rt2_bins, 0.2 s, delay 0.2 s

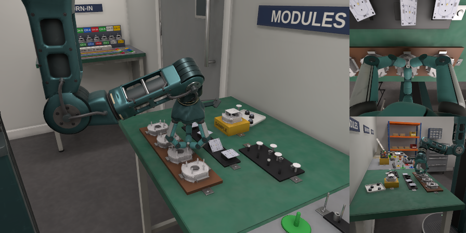R 348 -30 39, 0 0 -100, -65 -76 0, 12, tips 0 -14 136, 12 7 136, -13 7 136. Base. Camera -45 -535 429, 52 75 -42, 82 -58 -2

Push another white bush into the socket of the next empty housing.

0 128 128 134 128 128 128 234 128 128 128 128 128 128 128 128 128 128 128 128
